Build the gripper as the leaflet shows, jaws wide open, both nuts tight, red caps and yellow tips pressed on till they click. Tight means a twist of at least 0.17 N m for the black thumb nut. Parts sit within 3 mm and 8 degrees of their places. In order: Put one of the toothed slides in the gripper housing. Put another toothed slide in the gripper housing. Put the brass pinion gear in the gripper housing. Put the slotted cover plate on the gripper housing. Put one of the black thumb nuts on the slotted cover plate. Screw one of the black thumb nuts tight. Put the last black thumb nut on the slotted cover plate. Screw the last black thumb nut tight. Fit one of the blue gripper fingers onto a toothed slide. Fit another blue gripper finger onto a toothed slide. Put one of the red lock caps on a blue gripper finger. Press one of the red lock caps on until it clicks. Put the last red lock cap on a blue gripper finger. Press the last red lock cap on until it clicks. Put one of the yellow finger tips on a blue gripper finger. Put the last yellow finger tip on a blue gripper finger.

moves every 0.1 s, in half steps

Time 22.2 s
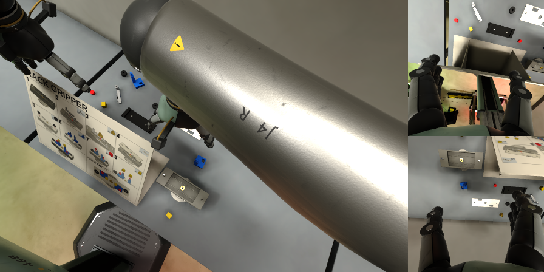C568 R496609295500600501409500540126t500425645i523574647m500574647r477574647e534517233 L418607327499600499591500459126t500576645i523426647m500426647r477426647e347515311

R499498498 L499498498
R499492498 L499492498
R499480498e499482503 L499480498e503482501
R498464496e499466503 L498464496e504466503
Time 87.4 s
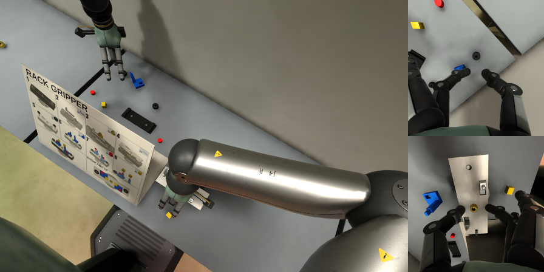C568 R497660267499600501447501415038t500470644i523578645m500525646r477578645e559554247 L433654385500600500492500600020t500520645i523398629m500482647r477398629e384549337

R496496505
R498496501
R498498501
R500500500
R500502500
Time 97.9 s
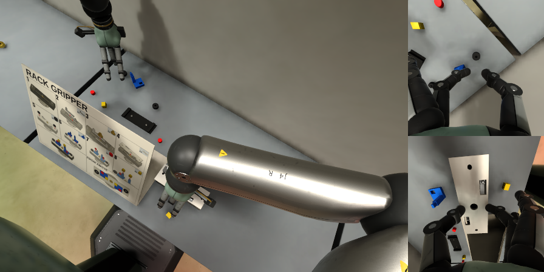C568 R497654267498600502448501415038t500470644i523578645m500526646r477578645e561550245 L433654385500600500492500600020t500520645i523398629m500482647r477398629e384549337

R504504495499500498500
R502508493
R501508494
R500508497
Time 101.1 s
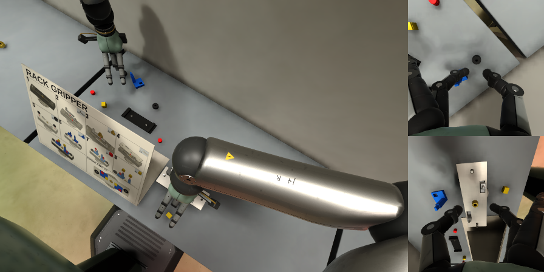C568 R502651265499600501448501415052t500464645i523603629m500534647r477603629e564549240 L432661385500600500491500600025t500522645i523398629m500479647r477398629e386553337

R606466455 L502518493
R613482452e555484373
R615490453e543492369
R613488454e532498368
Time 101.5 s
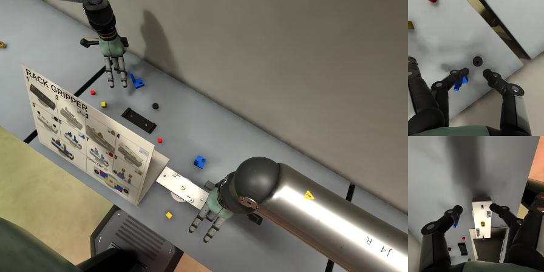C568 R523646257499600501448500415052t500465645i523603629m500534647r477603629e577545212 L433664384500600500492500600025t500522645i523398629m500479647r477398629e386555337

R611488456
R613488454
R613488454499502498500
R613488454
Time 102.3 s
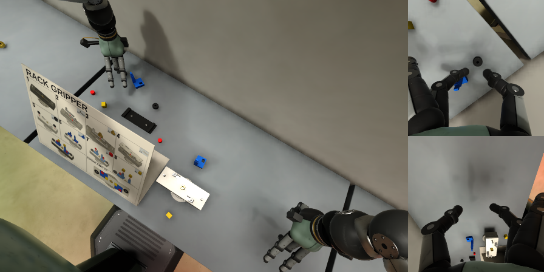C568 R573642239500600500447500415052t500465645i523603629m500534647r477603629e578550169 L433664384500600500492500600025t500522645i523398629m500479647r477398629e386555337

R525494489
hold
hold
hold
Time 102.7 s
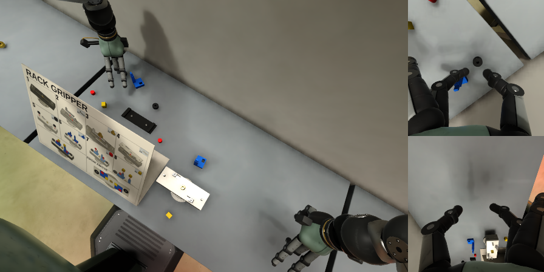C568 R576641238500600500447500415052t500465645i523603629m500534647r477603629e578550168 L433664384500600500491500600025t500522645i523398629m500479647r477398629e386555337

hold
hold
R497498500 L496498498
R496498501 L493500500
hold
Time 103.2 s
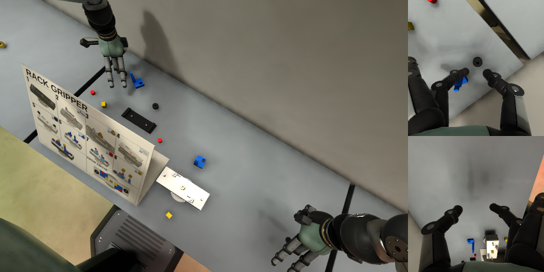C568 R576641238500600500447500415052t500465645i523603629m500534647r477603629e578550168 L433664384500600500492500600025t500522645i523398629m500479647r477398629e386555337

hold
hold
L499514498500502500500
L499530498500506500500e512532503
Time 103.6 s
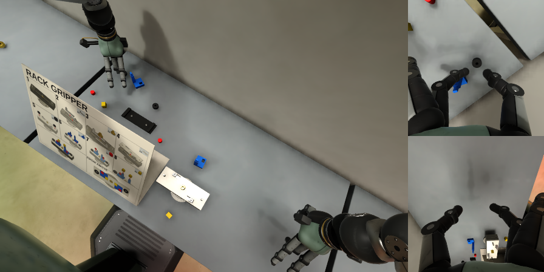C568 R576641238500600500447500415052t500465645i523603629m500534647r477603629e578550168 L432665384500600500492500600025t500522645i523398629m500479647r477398629e386556337

L499536498500506500500e514534502
L497534500500504500500e514528499
L499524498
R499498498 L499514498
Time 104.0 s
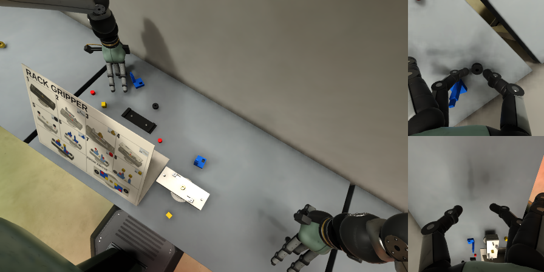C568 R576641238500600500447500415052t500465645i523603629m500534647r477603629e578550168 L432672385500600500495500600025t500522645i523398629m500479647r477398629e388561337

L499506498
hold
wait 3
Lt500497500m500503500
L499498498500502500500t500495500m500505500
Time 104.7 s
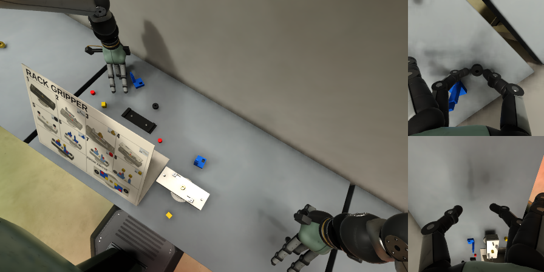C568 R576641238500600500447500415052t500465645i523603629m500534647r477603629e578550168 L432673385500600500495500600025t500522645i523398629m500480647r477398629e388562337

Lm500505500
Lt500495500m500505500
Lt500499500m500502500
Lt500495498i500502502m500509497r500502502
Li500505504r500505504
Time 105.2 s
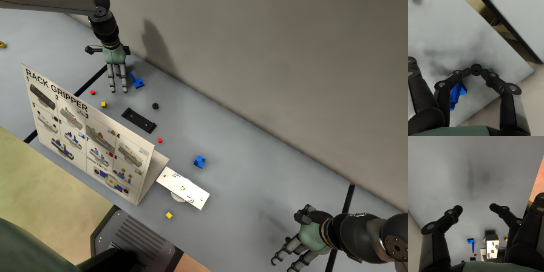C568 R576641238500600500447500415052t500465645i523603629m500534647r477603629e578550168 L433673385500600500496500600015t500518645i523398630m500485646r477398630e389562337

Lt500494498i500506505m500509497
Lr500504503
L499500498i500505504r500505504
R497498500 Lt500496499i500505503m500507498r500506504
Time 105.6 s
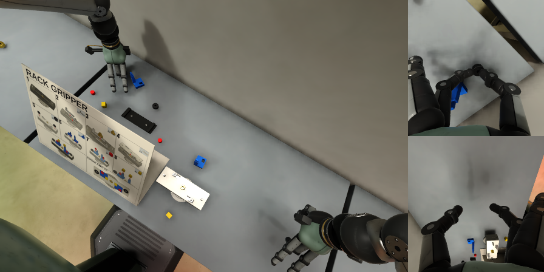C568 R576641238500600500447500415052t500465645i523603629m500534647r477603629e578550168 L433673384500600500496500600009t500515644i523404635m500488645r477404634e389562337

Lt500495498i500504503m500508497r500506504
Lt500493498i500505503m500509497r500505504
Lt500492497i500506504m500510496r500505503
Lt500491497m500511496r500505503
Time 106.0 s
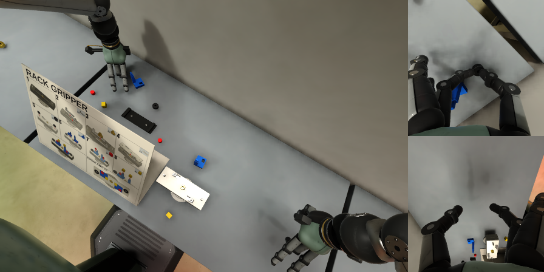C568 R576641238500600500447500415052t500465645i523603629m500534647r477603629e578550168 L433673384500600500496500600008t500515644i523411640m500489645r477412640e389562337

Lt500490496i500506503m500512495r500503502
L497496500m500513495r500505502
L497474500t500489495i500505503m500514494r500505503
L499446496i500504502m500514494r500505502
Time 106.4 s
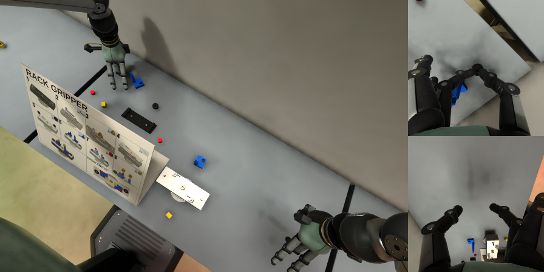C568 R576641238500600500447500415052t500465645i523603629m500534647r477603629e578550168 L433669385500600500496500600006t500514644i523417643m500490645r477417643e388561337

L506416491500498500500t500489496i500505502r500505502
L515402479500496500500
L535418457500490500500
L559442435500484500500
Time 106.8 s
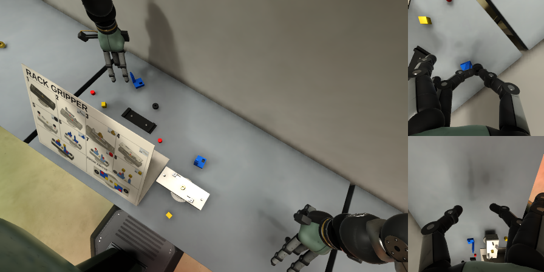C568 R576641238501600500447500415052t500465645i523603629m500534647r477603629e578550168 L438651378500600501491500600006t500514644i523422644m500490645r477421644e383551337

L575470423500480500500e526486501
L581488418500480500500e541494502
L580498414497480500500e551504502
L580500414499480498500
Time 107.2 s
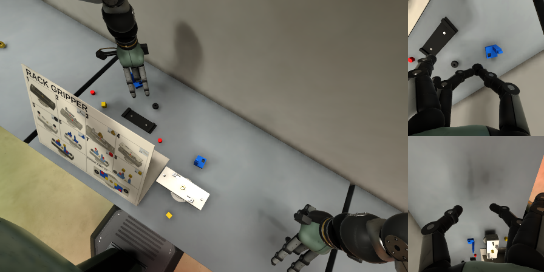C568 R576641238500600500447500415052t500465645i523603629m500534647r477603629e578550168 L454649363500600500478500597006t500514644i523422644m500490645r477421644e390549337

L578498413499480498500
L578498413499480498500e572490494
L579498415499480498500e582486490
L580496416500480500500
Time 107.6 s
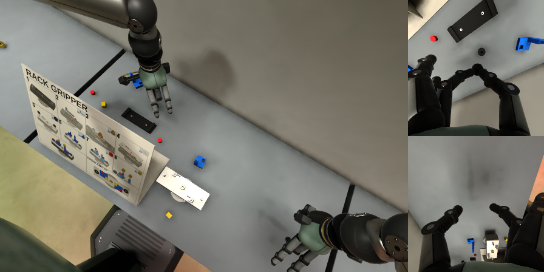C568 R576641238500600500447500415052t500465645i523603629m500534647r477603629e578550168 L474649342500600500461500592006t500514644i523422644m500490645r477421644e404548336

L579498415499480498500e580502484
L579498415499480498500e587492476
L574496416500480500500e584496473
L573496414499478498500e584508468
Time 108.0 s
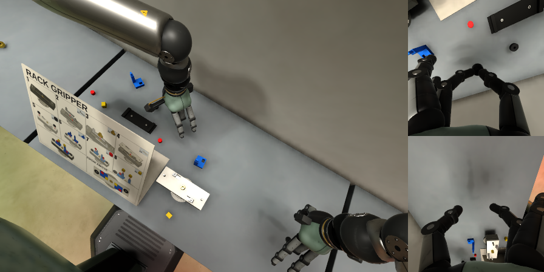C568 R576641238500600500447500415052t500465645i523603629m500534647r477603629e578550168 L490648326500600500449500586006t500514644i523422644m500490645r477421644e422547332

L570498409499478498500e580496464
L563498407499480498500e581496458
L554498401502480499500e572504457
L544498394500478497500e569496452
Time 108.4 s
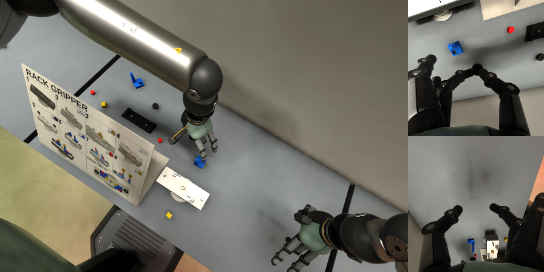C568 R576642238500600500447500415052t500465645i523603629m500534647r477603629e578550168 L506649303500600501434499575006t500514644i523422644m500490645r477421644e439547324

Re501498504 L534496388499478498500e567490449
L526494387499478498500
L516498384499480498500
L508500385500480500500
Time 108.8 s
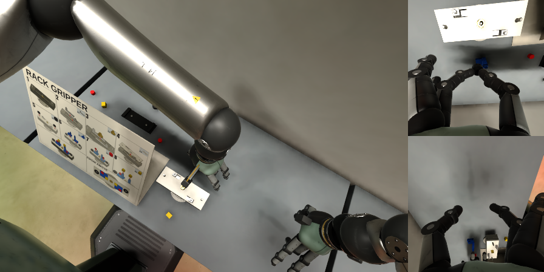C568 R576641238500600500447500415052t500465645i523603629m500534647r477603629e578550168 L512648278500600500423500564006t500514644i523422644m500490645r477421644e452547314

L506498386499480498500e551496445
L503498396499482498500e547486443
L501496420500486500500
L501498447500490500500
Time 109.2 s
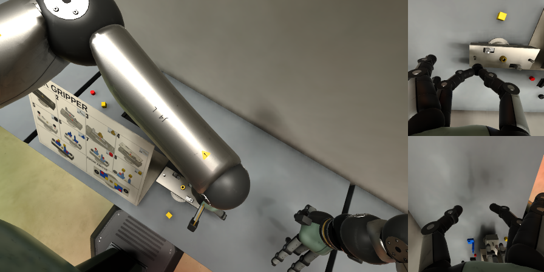C568 R576641238500600500447500415052t500465645i523603629m500534647r477603629e578550169 L513648259500600501416499555006t500514644i523422644m500490645r477421644e462547303

L499498476
hold
hold
hold
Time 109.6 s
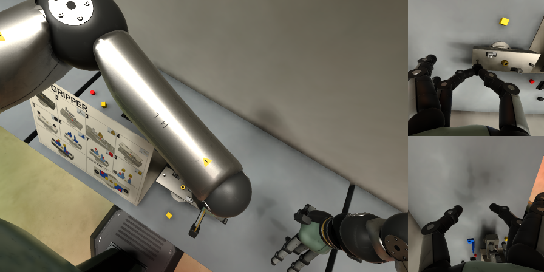C568 R576641238500600500447500415052t500465645i523603629m500534647r477603629e578550169 L513648256500600500415500553006t500514644i523422644m500490645r477421644e463547302

L493510498497500500500
L493520498
L494520499
L496510501
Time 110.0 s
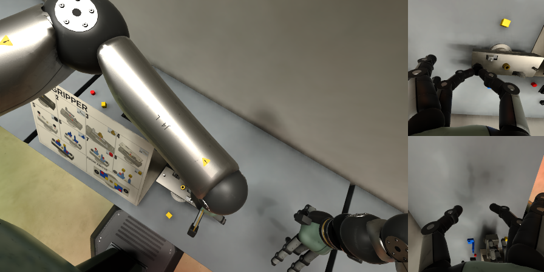C568 R576641238500600500447500415052t500465645i523603629m500534647r477603629e578550169 L513652256500600499415500553006t500514644i523422644m500490645r477421644e463550302

L496504501
hold
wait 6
L496498501
hold
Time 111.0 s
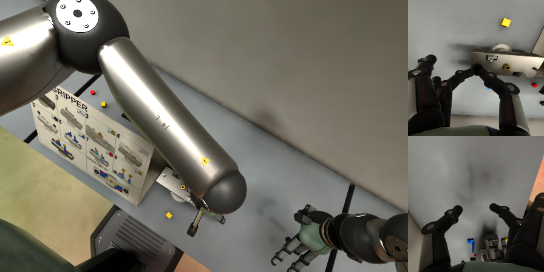C568 R576641238500600500447500415052t500465645i523603629m500534647r477603629e578550169 L513652256500600499415500553006t500514644i523422644m500490645r477421644e463550302

hold
hold
L499500498
L499502498
L499504498501500502500
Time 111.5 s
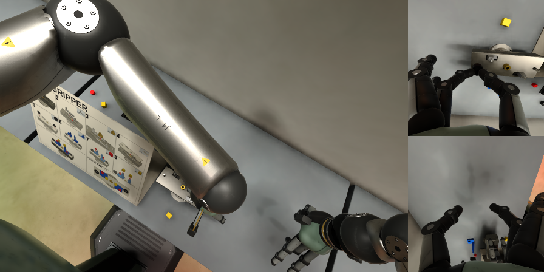C568 R576641238500600500447500415052t500465645i523603629m500534647r477603629e578550169 L513652256500600499415500553006t500514644i523422644m500490645r477421644e463551302

L497506500
L496506498
L497506500
L497506500
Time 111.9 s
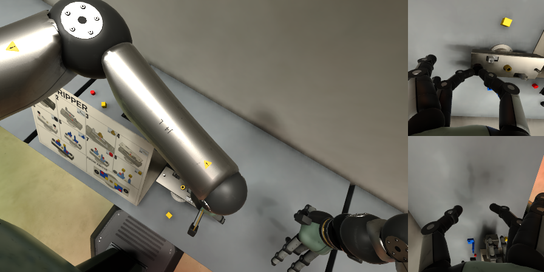C568 R576641238500600500447500415052t500465645i523603629m500534647r477603629e578550169 L513654256499600500415500553006t500514644i523422644m500490645r477421644e463551302

L497506500
L497506500
L497508500
L497506500
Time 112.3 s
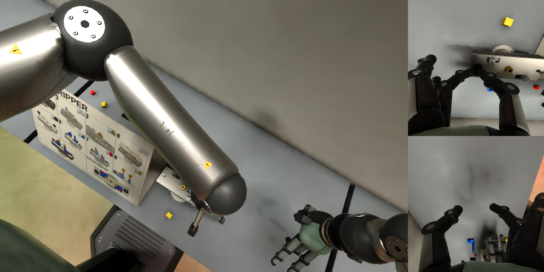C568 R576641238500600500447500415052t500465645i523603629m500534647r477603629e578550169 L513655256499600500415500553006t500514644i523422644m500489646r477421644e464553301

L497498500
hold
hold
hold
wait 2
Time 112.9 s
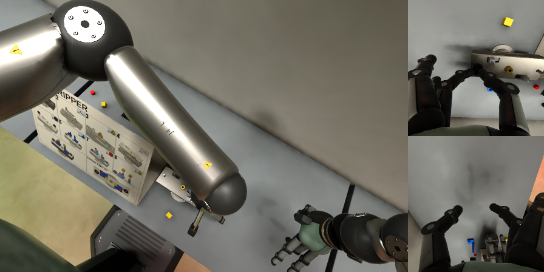C568 R576641238500600500447500415052t500465645i523603629m500534647r477603629e578550169 L513655256499600500415499553006t500514644i523422644m500489646r477421644e464553301

L496498501500526500500
L494498499500556500500
L494498499502584499500
L494498499500604500500e507466485
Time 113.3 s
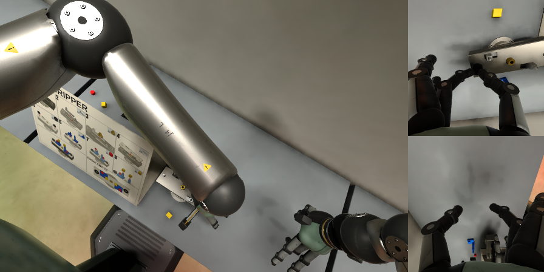C568 R576641238500600500447500415052t500465645i523603629m500534647r477603629e578550169 L513655256499600500433500574006t500513644i523422644m500489646r477421644e464549300

L494498499500614500500
L494498502500616500500
L494498502500614500500e503474488
L494498502502614499500e505484486
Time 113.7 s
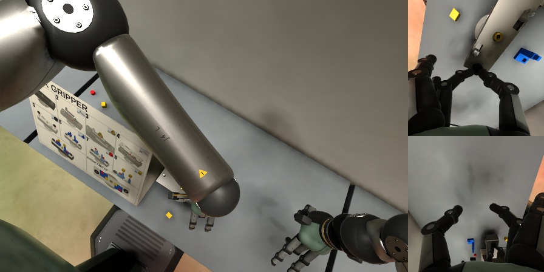C568 R576641238500600500447500415052t500465645i523603629m500534647r477603629e578550169 L512655256500600499512501599006t500513644i523422644m500489646r477421644e465542298

L495498504503616500500e502496496
L495498504501614502500e502498496
L498498504500614500500e500496497
L498498504502616499500e502498496
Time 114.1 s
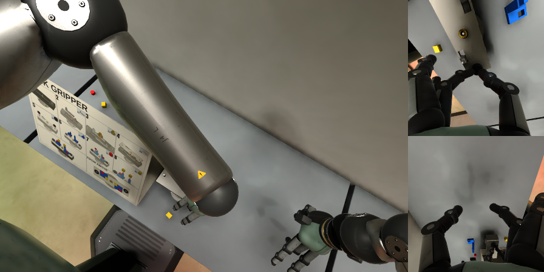C568 R576641238500600500447500415052t500465645i523603629m500534647r477603629e578550169 L512655256499600499584501555006t500513644i523422644m500489646r477421644e465541297

L498498504502614499500e504496492
L498498504502614499500e502498496
L500498503502614499500e500500500
L500498503500614500500e504504495
